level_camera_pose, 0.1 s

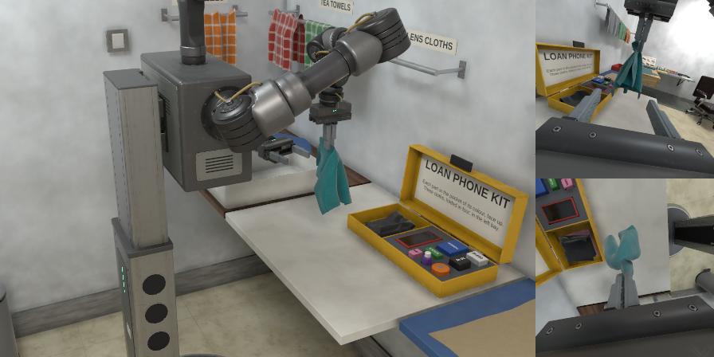R 178 561 1558, 1 100 0, -90 1 -44, 2. L 92 650 1687, 64 2 -77, -77 0 -64, 80. Base. Camera 1648, 0 39 92, 100 -1 0
R544640639501600500410501456002 L523662672564502423423500436080 B500500500

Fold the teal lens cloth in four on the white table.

R545640639501600500410501456005 L523662665576501434434500424080
